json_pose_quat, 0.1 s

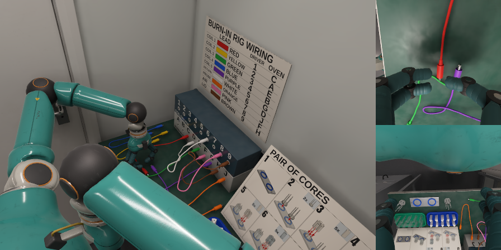R 197 -63 326, 1 0 -100, 0 100 0, 126, tips 0 -75 146, 12 74 147, -12 74 147. L 429 346 41, 1 -12 -99, 99 13 -1, 17, tips 0 18 130, 12 -17 131, -12 -17 130. Base. Camera 169 -317 840, 43 63 -64, 85 -52 6
{"right": {"position": [0.197, -0.063, 0.326], "rotation": [0.003, 0.001, 1.000, 0.000], "gripper": 0.126, "thumb": [0.000, -0.075, 0.146], "index": [0.012, 0.074, 0.147], "middle": [-0.012, 0.074, 0.147]}, "left": {"position": [0.429, 0.346, 0.041], "rotation": [0.042, 0.658, 0.750, -0.044], "gripper": 0.017, "thumb": [0.000, 0.018, 0.130], "index": [0.012, -0.017, 0.131], "middle": [-0.012, -0.017, 0.130]}, "base": [0.000, 0.000, 0.000]}

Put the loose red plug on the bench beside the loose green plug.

{"left": {"position": [0.431, 0.345, 0.022], "rotation": [0.057, 0.659, 0.749, -0.028], "thumb": [0.000, 0.017, 0.130], "index": [0.012, -0.016, 0.131]}}
